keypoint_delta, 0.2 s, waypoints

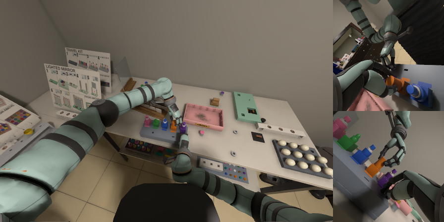R 94 564 283, 15 82 56, 21 -58 79, 0, tips 13 44 102, 22 40 103, 4 36 100. L 44 509 354, 1 100 -1, -66 1 75, 20, tips 13 -24 104, 20 -57 105, 6 -56 105. Base. Head 0 45. Camera 616, 0 76 65, 100 0 0

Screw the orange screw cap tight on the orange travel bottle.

R501501501498500500498500500t496492502i503499500m499505504 L502501499512499493483500509t500490498i499507498m499505499 B500500500
